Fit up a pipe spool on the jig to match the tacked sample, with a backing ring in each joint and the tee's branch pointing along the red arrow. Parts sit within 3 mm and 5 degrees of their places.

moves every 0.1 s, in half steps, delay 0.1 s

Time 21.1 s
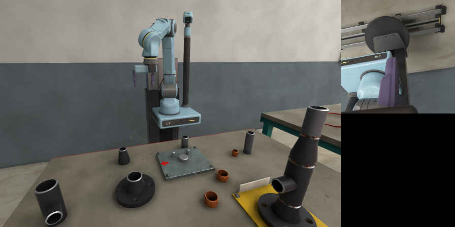C519 R475531440500600501405500469072e493453515

hold
B500496500
B500486500
B500473499
B499461499
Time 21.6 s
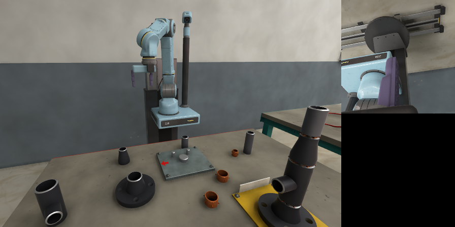C519 R470531438500600501405500469072e487453513

B499450499
B499443499
B499440499
B500441499
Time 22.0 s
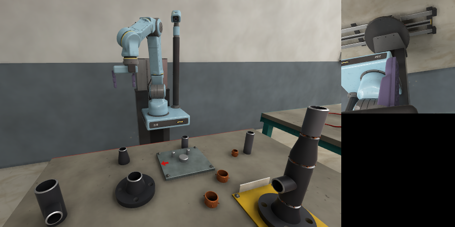C519 R450531432500600501405500469072e471453508

B499446499
B499452499
B500461499
B500473500
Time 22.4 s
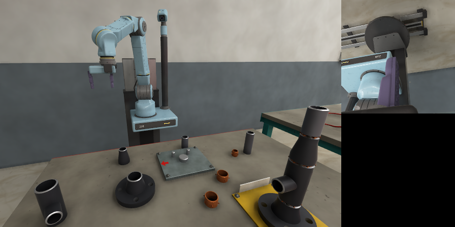C519 R426531425500600501405501469072e444453500

B500487500
hold
hold
hold
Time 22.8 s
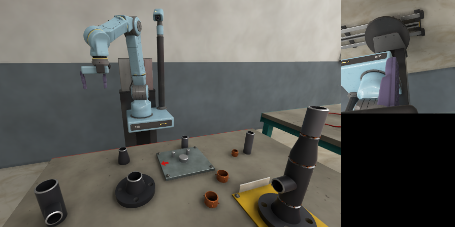C519 R423531424500600501405500469072e441453498

hold
R501502497500500500460
R510510485500500500460
R521520469500502500460
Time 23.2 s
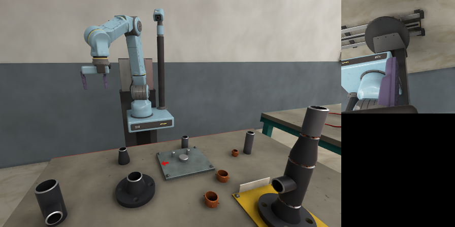C519 R423531424500600501405500469069e441453498

R535534449500506500460
R544542434500510500460
R551548425500512500470
R553548421498514501500
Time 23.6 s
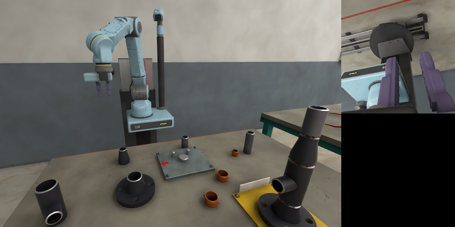C519 R431539412500600501403500474017e443456488

R554550419498514501500
R554548419499516498500
R555548420499518498500
R555548420498518501500
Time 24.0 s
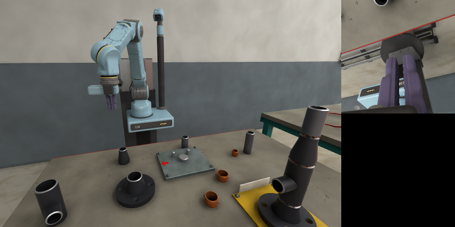C519 R442550394500600501401500486006e448464470

R553548421498518501500
R552548420499516498500
R552550420499516498500
R554552419499518498500
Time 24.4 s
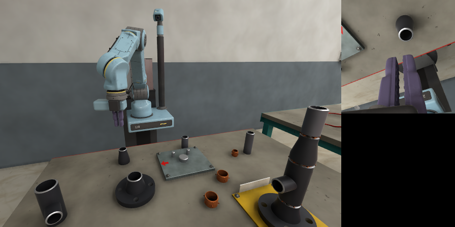C519 R454560377500600501400500499006e455476454

R552552424498516501500
R550552423498514501500
R549556426499514498500
R543558432499512498500
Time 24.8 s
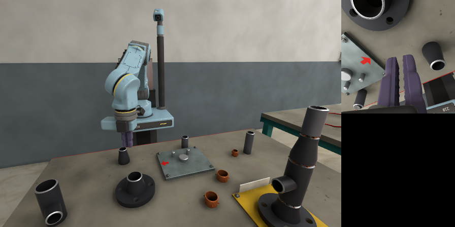C519 R467573358500600501401500512006e463498436

R535554446498510501500
R524548462498506501500
R513534478
R504522491
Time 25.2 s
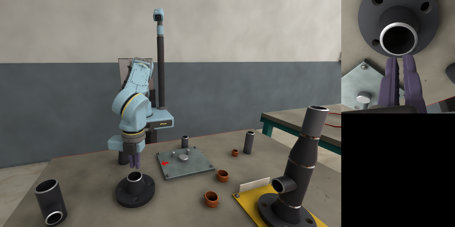C519 R473584349500600500401500517006e466513428

R501510497
hold
hold
hold
R497510495
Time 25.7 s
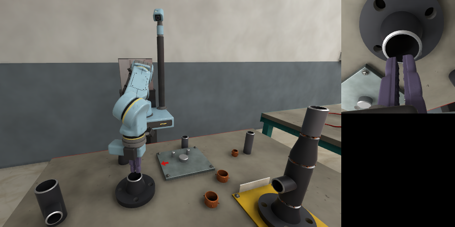C519 R473585349500600500401500516006e466514428

R494522490
R495528491
R501526497
R504522500
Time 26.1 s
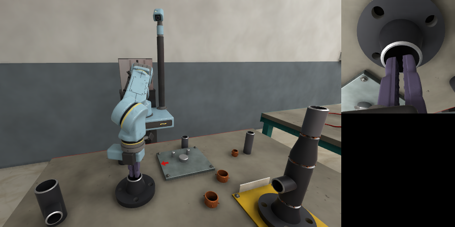C519 R472589347500600500401500516006e465517426

R504518500500500500522
R503510501
R502506499
R500502500
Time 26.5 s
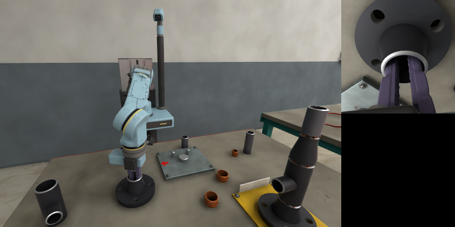C519 R473593347500600500401500516017e466519426

R498498501
R500484500
R503466505
R519444519500492500500
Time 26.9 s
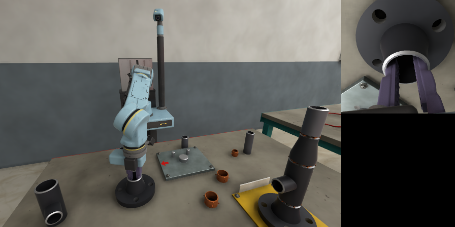C519 R473593347500600500401500516017e466519426

R537430534499480498500
R553440550500470500500
R560452557498466501500
R561458559498464501500
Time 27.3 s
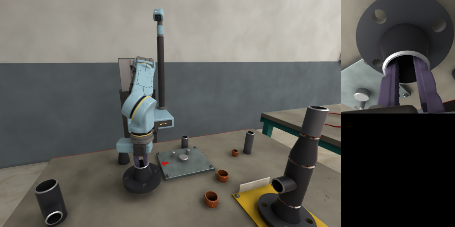C519 R481583356500600501400500500018e470504434

R557462557498462501500
R555468556500462500500
R555472556500464500500
R556476555501464502500
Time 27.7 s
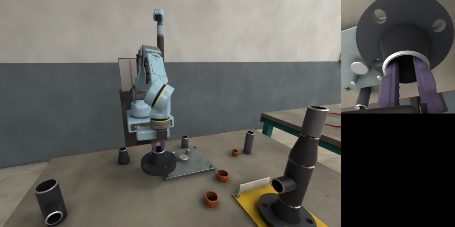C519 R494578368501600500404501472018e475494442

R560480557499464503500
R562484561498466501500
R560490562500468500500
R553500552500474500500
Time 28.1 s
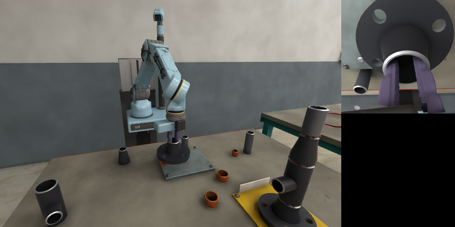C519 R507576381500600500415500447017e479488449

R540510539500480500500
R523516523
R509514511
R500508504
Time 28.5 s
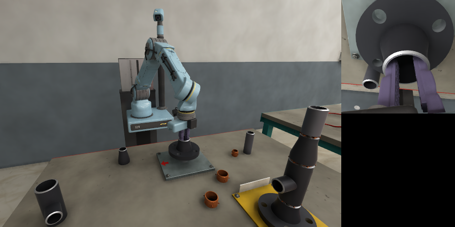C519 R514580388500600500422500437017e482488451

R498500501
R500494500
hold
hold
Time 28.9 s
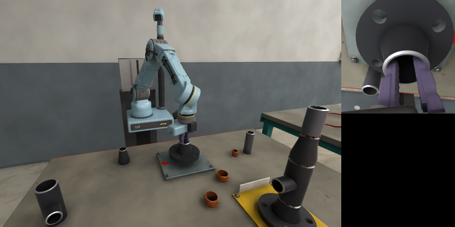C519 R515583388500600500422501438017e482489450

hold
R498490501
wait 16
R498488501
R497486502
R497488502
R498494501
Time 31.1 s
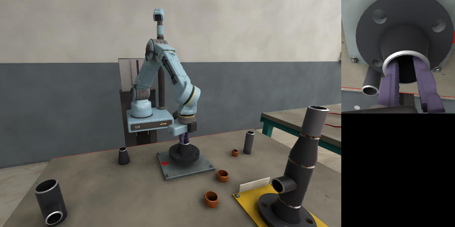C519 R514583388500600500422501438017e482489450

R500500500
R500500500
R498500501
R498500501
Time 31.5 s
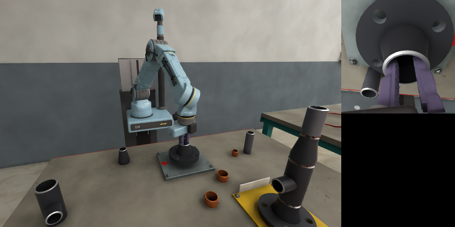C519 R514585388500600500422501438017e482490449

R501502502
R500498500
R498500501
R498500501
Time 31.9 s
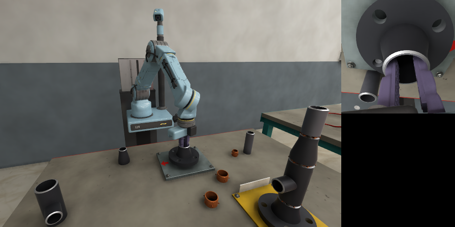C519 R514587388500600501422500438017e483491449

R501500502
R501500502
R500500500
R500500500498498501503
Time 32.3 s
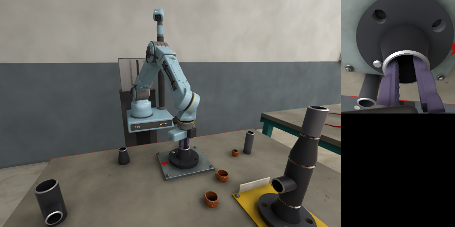C519 R514589388500600500422500438018e483492448

R500502500
hold
R500502500
hold
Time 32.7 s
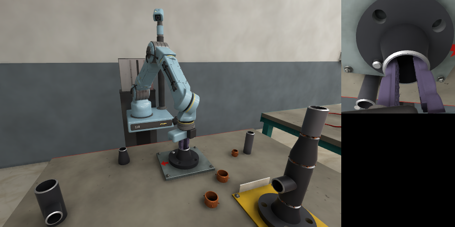C519 R514590388501600500422500437018e483492448

hold
R500502500501500502500
hold
hold
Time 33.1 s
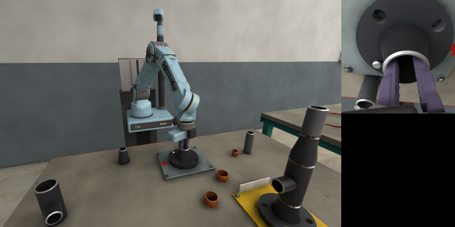C519 R514590388500600500422500437017e483492448

R500502500500500500491
R497500499
R495502499
R495500499
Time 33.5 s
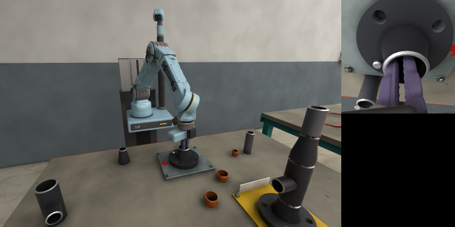C519 R514589388501600500422501437006e483492448

R497484499
R499466498
R502460492498500501500
R509462480496500498540
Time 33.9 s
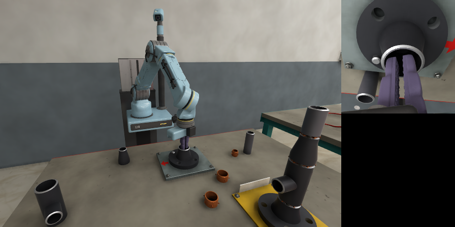C519 R513585387500600500422500437006e482490449

R523474456491500493540
R533488431487500489540
R542502414483500487540
R545510408478500483532
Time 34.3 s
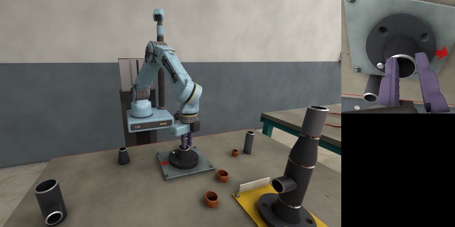C519 R519580376506600493422500437033e483496445

R547518407477500481500
R547524407477502481500
R542528411478502483500
R539532421481500484500
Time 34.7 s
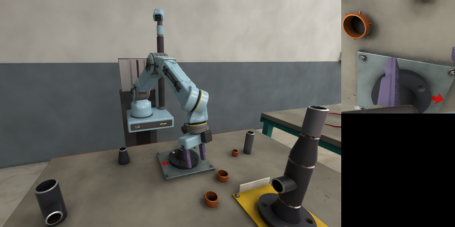C519 R529584356518596477422500438058e485511436

R530534438485500486500
R520536455488500491500
R512528474
R507522489
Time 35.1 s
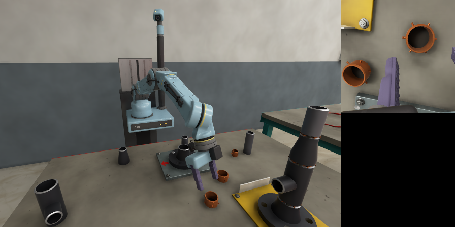C519 R534591344526591467422500438058e486525431

R502510496
hold
hold
hold
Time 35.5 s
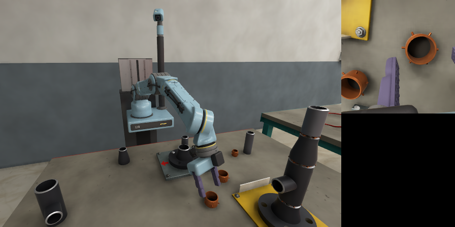C519 R535594343526591467422500438058e486527430

R498512492
R498524485500500500491
R497526488
R499518494
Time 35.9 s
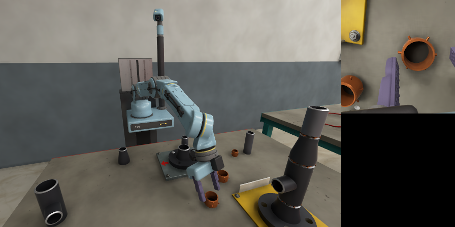C519 R534597341526591467422500438052e486531429

R498512497
R499512498500500500460
R500506500499500498460
R500500500499500498460
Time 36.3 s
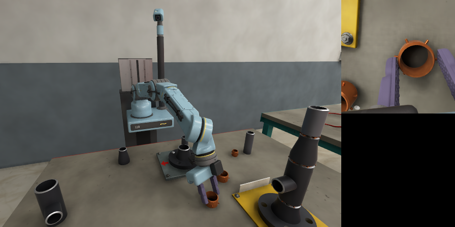C519 R534599340526591467422500438040e486534428

R500500500500500500490
R500500500501500502490
R501500502500500500490
hold
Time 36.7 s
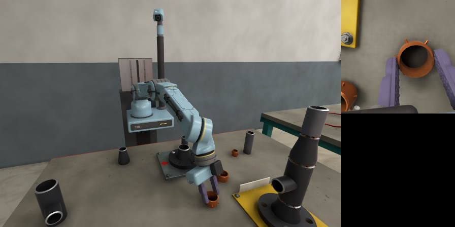C519 R534599340526591467422500438039e486533429

hold
R500498500
R498480504500506500500
R493460509500514500500
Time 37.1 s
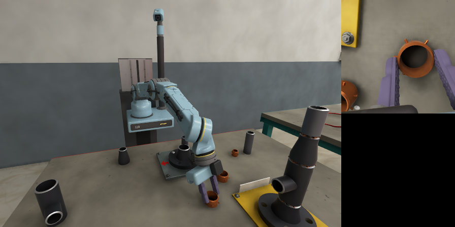C519 R534599341526591467421500438039e486533429

R488448523500534500500
R481450537501556502500
R477452547500568500500
R474458546500572500500
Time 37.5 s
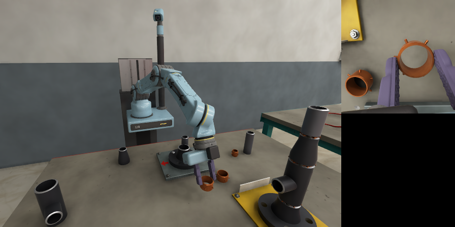C519 R530588348512590459404500472039e492514439

R473466544500572500500e561462563
R476470545500572500500e561478559
R477472547500572500500e555488553
R475474548503574501500
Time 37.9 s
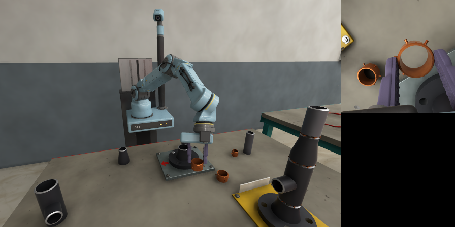C519 R525581358490590458403501525039e504507451

R476478549503572501500
R477478551500572500500
R475478555500572500500
R473480560501574502500
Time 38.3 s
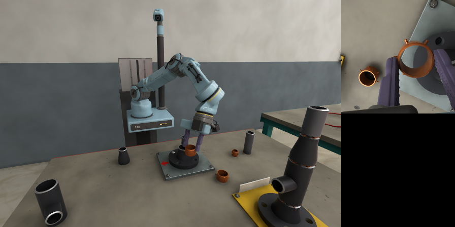C519 R519575369470591470430501571039e511507459

R473488563503568501500
R476496561502560499500
R481508546500542500500
R491522524501520502500
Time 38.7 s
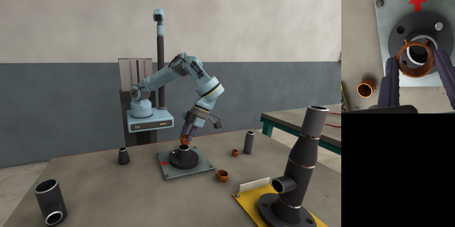C519 R514574380461591484464501593039e514506464

R496524509
R499516503
hold
R500502500
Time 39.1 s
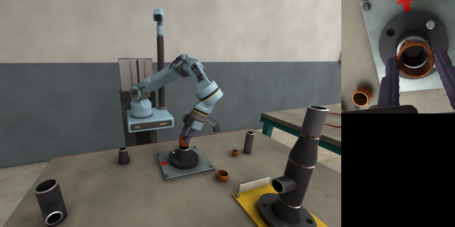C519 R514578382460591487468500595039e516507465

hold
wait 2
R500504500
R499508498
R499512498
